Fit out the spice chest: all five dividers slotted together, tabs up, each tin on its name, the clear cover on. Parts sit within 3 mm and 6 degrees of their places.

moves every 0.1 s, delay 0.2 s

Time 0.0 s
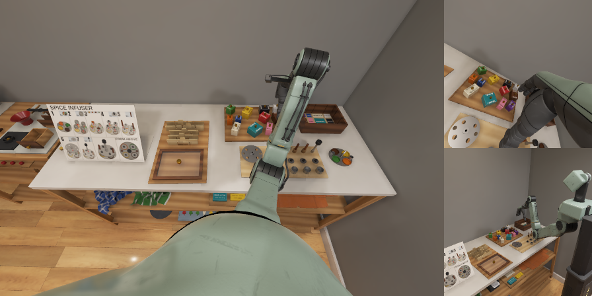C553 R561615388500600500520500598115t519487648i527625649m505626650r484626645e539628313 E511553

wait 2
Ri501500500m501500500r500488501
Ri502500500m502500500r500451492
Ri503500500m502500500r502430465
Rm502500500r503440438
Rr504472445
hold
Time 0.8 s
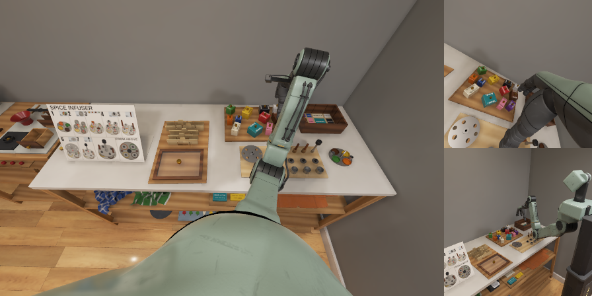C553 R561615388500600500520500598115t519487648i530625649m507626650r484563624e539628313 E511553

Rr500500491
Ri500499500
R495502502t500504501i500494501m500496500
R486505505t500507501i500491501m500493500
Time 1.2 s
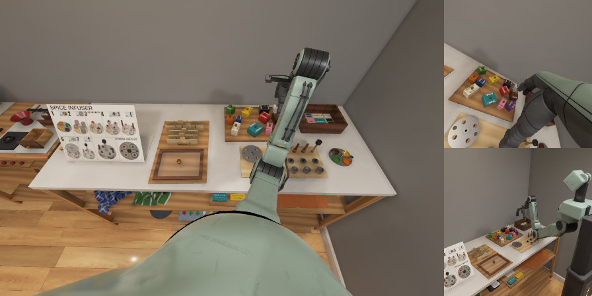C553 R561615388500600500520500598115t519487647i530625649m508626650r487548581e539628313 E511553

R477509509500499501500t500510501i500489500m500490500
R469512512501499502500t500510500i500489500m500489500
R465514514501499502500t500510500i500490500m500489500
R462516515501498502500t500510500i500490500m500489500
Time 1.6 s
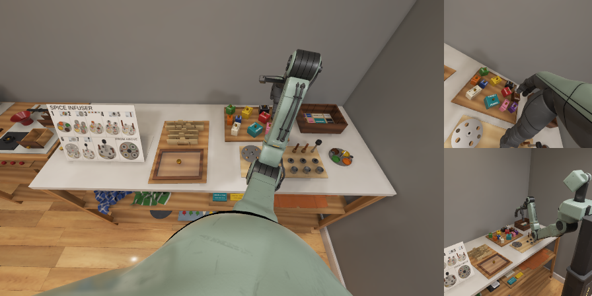C553 R554618391499600500519500598100t520496649i530613650m508617650r487548580e533630314 E511553

R460517516501498503500t500511500i500489500m500489500
R459516516502498503500t500511500i501489500m500489500
R460516516502497503500t500511500i501489500m500489500
R460516516502497503500t500510500i500489500m500489500
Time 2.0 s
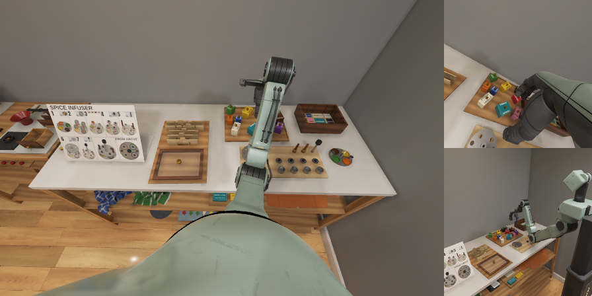C553 R536625398495600502517499599073t520509649i530600650m508603650r487548580e523634313 E511553

R460516515502498504500t500510500i500489500m500489500
R460517515502498504500t500509500i500489500m500489500
R460516516502497504500t500509500i500489500m500489500
R460516516502497504500t500510500i500494500m500489500
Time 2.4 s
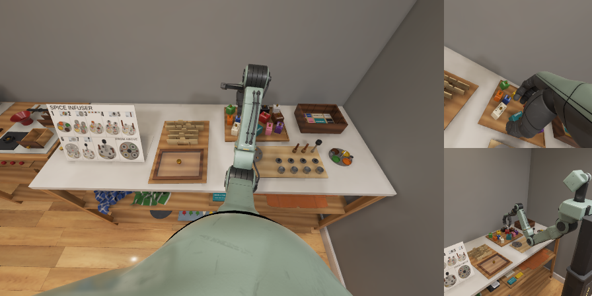C553 R516633406490599504513497599044t520523649i531584650m508587650r487548580e514637312 E511553

R461516515501497504500t500510500i500494500m500493500
R461516515501497504500t500511500i500495500m500495500
R461516516502497504500t500503499i499496499m500497499r500500499
R460517516502497504500t501515495i498490497m500490496r500500497
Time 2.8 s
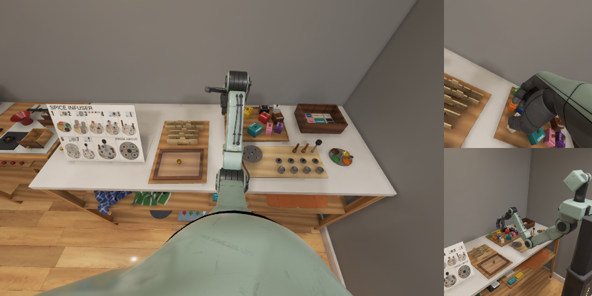C553 R498640414484599505508497600022t520535649i531575650m508576650r487548580e507638312 E511553

R460516516502498504500t500501500i500499500m500498500r500500499
R461516516502498504500t500504499i500499500m500499500
R461516515502497504500t501512496i500495498m500496498r500501498
R461516515502497504500t500498501i501503501m500502501r500500501
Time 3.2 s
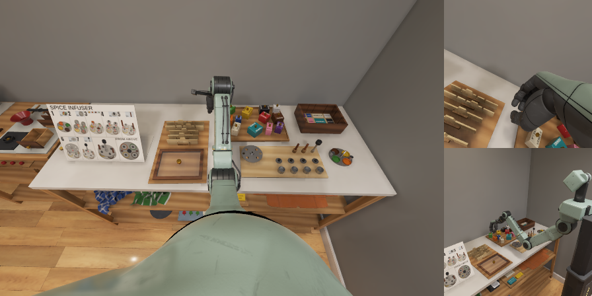C553 R482647420479598506505495600010t520542647i530570649m508571649r487548578e500637313 E511553

R461516516502498504500t500502500i500499500m500498500r499500500
R460516517502498504500t499490504i501506502m500504503r500500502
R460516516502498504500m500502501r500500501
R461515516501498504500
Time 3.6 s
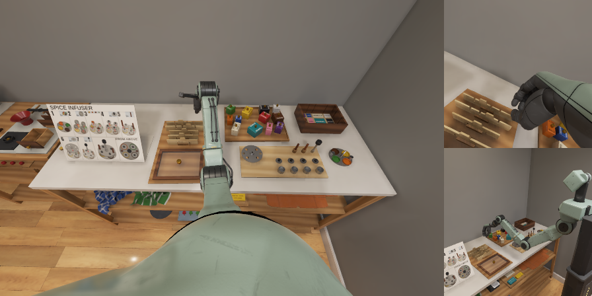C553 R464654427473596506501494600007t520544647i530570649m508571649r486548579e493634315 E511553

R462517516501498503500i500501500
R463519516502499503500m500501500
R471524512502499502500
R484529507501499502500
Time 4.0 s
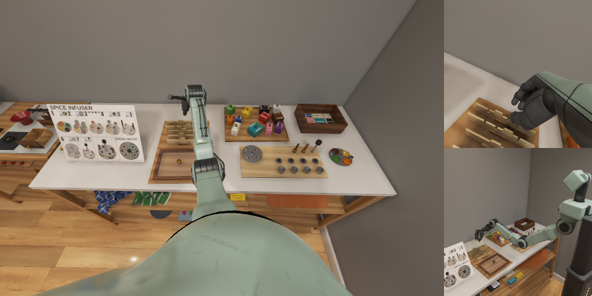C553 R446662434468595506498493600015t520539649i531573650m508573650r487548580e486628319 E511553

R495528503
R500521501501500501500
R501513500
hold
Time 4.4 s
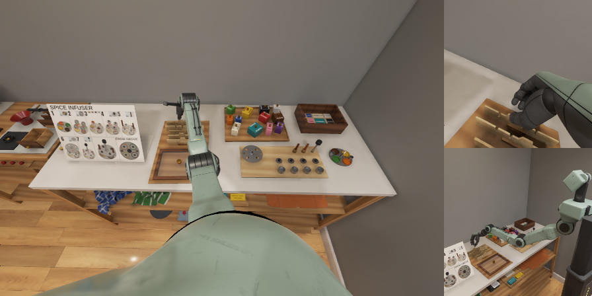C553 R440674437466594506496493600016t520538649i531573650m508574650r487548580e485627320 E511553

hold
hold
hold
R500509500t500504500i500498500m500498500
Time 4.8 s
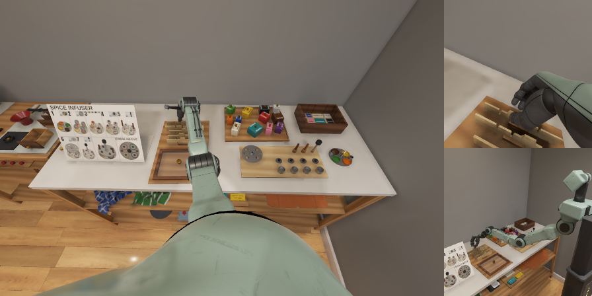C553 R440676437466594506496492600016t520538649i531573650m508574650r487548580e485627320 E511553

R500517501t500507500i500495500m500495500
R500516501
R500510500t500506500i500495500m500495500
R500505499t500506500i500495500m500495500
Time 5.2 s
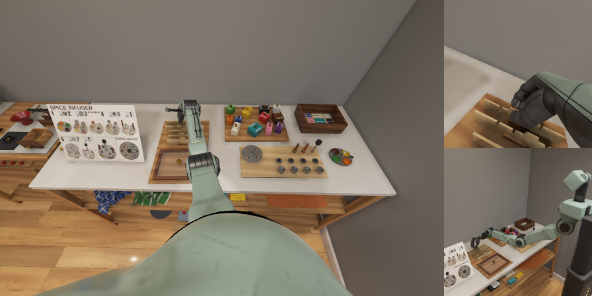C553 R440682437466594506496492600005t520545649i531569650m508569650r487548580e485626320 E511553

R500502499i500495500m500495500
Rt500500499i499500500m500495500
Rt501512496i498494498m500496498r500500499
Rt502523491i498490496m499492495r500500496
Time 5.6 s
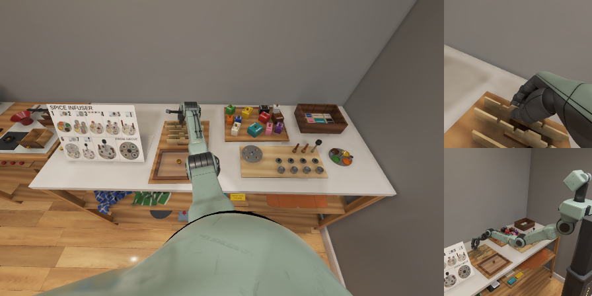C553 R440682437466594507496492600001t520546650i531567651m508565651r487548580e485626320 E511553

Rt503531487i497486494m499489493
Rm499488493r500500496
Ri497486494r500500497
Rr500500497
